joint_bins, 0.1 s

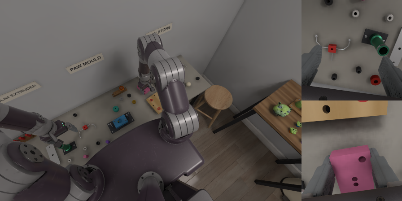R joints 12 56 32 79 0 13 -24, 444 -269 37, 0 0 -100, -21 98 0, 56. L joints 15 27 23 121 -2 10 -9, 349 266 192, 0 1 -100, -8 100 1, 94. Torso joints 834. Base. Camera -3 -33 889, 37 -23 -90, -53 -85 0

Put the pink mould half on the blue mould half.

125 115 130 139 127 129 123 124 128 128 128 128 128 128 128 255 128 128 128 128
